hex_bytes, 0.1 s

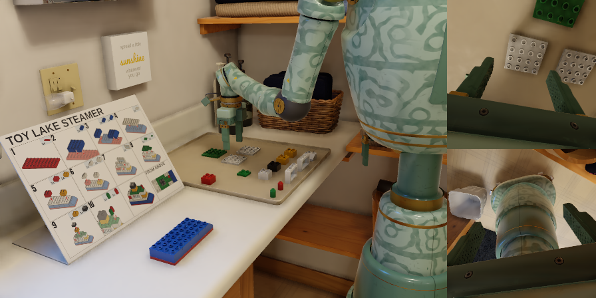R 476 508 1261, 0 100 0, 99 0 12, 110. L 10 449 1324, 1 100 0, 49 0 87, 75. Base. Camera 522, -2 34 94, 100 5 0

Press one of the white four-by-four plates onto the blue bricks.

800800800800800800000800800800800800800525800800800
